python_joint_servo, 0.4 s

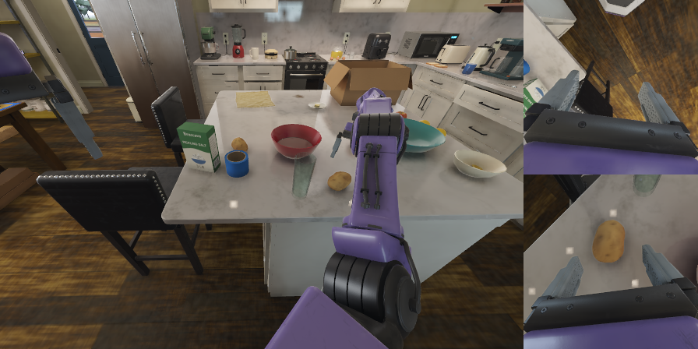R joints 141 52 -57 40 134 151 126, 273 -687 90, -9 58 -81, 99 17 1, 94. L joints 153 -1 60 55 29 -139 103, 424 -14 359, 0 0 -100, 0 100 0, 94. Torso joints 680. Camera 109 -64 495, 53 -55 -64, -73 -69 0
right.servo_j([2.457, 0.910, -0.987, 0.705, 2.344, 2.638, 2.200])
right.gripper.move(0.094)
left.servo_j([2.673, -0.020, 1.049, 0.958, 0.511, -2.424, 1.790])
left.gripper.move(0.094)
torso.move(0.680)

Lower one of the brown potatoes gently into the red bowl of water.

right.servo_j([2.477, 0.907, -0.973, 0.759, 2.399, 2.536, 2.311])
left.servo_j([2.673, -0.022, 1.049, 0.956, 0.513, -2.426, 1.792])
